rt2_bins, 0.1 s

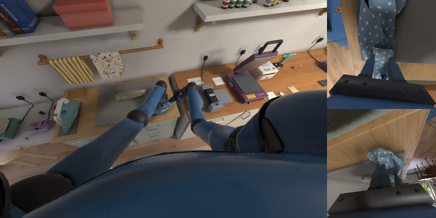R 573 -189 925, 12 64 -76, -98 18 0, 3. L 569 -111 918, 0 0 -100, 99 -16 0, 38. Base. Camera 93 -15 1710, 47 -11 -88, -23 -97 0

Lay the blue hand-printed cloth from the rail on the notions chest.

0 128 128 128 128 128 128 255 128 128 128 128 128 128 153 128 128 128
